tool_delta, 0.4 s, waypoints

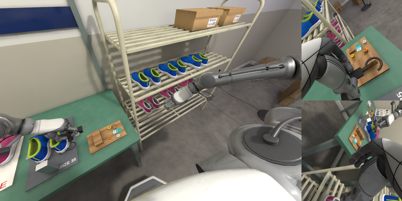R 138 467 418, -24 90 38, -86 -1 -52, 70, tips 12 8 134, 25 94 136, 6 94 136, -11 94 131. L -408 492 224, 4 100 3, -84 5 -54, 7, tips 17 -34 122, 18 -66 124, 7 -49 67, -11 -47 60. Base. Camera 624, 0 72 70, 100 0 0

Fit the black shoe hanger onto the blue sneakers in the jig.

R500500500500500500500t500500500i500500500m500500500r500500500 L499591496500501500493t500492497i501508496m500500500r500500500 B500500500
